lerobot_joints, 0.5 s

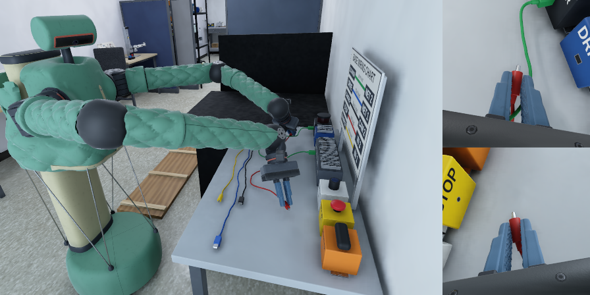R joints 103 28 -118 80 -112 88 117, 978 -266 53, 28 -58 -76, -90 -45 1, 12. L joints 92 31 -100 81 -125 97 112, 979 263 54, 30 58 -76, 88 -47 0, 12. Torso joints 528. Base. Camera 978 -941 586, -25 85 -46, 97 26 -4
{"right_j1.pos": 103.2, "right_j2.pos": 28.0, "right_j3.pos": -117.8, "right_j4.pos": 80.1, "right_j5.pos": -111.7, "right_j6.pos": 88.1, "right_j7.pos": 117.3, "right_grip.pos": 11, "left_j1.pos": 92.4, "left_j2.pos": 31.2, "left_j3.pos": -99.7, "left_j4.pos": 80.6, "left_j5.pos": -124.9, "left_j6.pos": 97.1, "left_j7.pos": 111.6, "left_grip.pos": 11, "t1.pos": 527.7, "forward.pos": 0.0, "left.pos": 0.0, "turn_left.pos": 0.0}

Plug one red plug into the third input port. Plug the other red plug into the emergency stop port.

{"right_j1.pos": 104.0, "right_j2.pos": 32.9, "right_j3.pos": -118.5, "right_j4.pos": 85.4, "right_j5.pos": -118.2, "right_j6.pos": 75.0, "right_j7.pos": 103.0, "right_grip.pos": 0, "left_j1.pos": 92.0, "left_j2.pos": 25.5, "left_j3.pos": -99.6, "left_j4.pos": 81.9, "left_j5.pos": -127.6, "left_j6.pos": 88.1, "left_j7.pos": 101.7, "left_grip.pos": 0, "t1.pos": 534.9, "forward.pos": 0.0, "left.pos": -0.1, "turn_left.pos": 0.0}
